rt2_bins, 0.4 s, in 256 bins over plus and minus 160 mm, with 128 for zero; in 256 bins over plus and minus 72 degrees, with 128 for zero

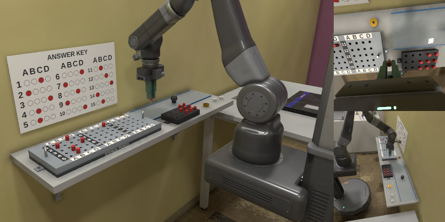R 528 -19 121, 0 -1 -100, -1 -100 1, 11. Base. Camera -270 814 498, 61 -71 -36, -76 -65 1

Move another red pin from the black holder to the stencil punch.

0 137 202 127 128 128 128 240 128 128 128
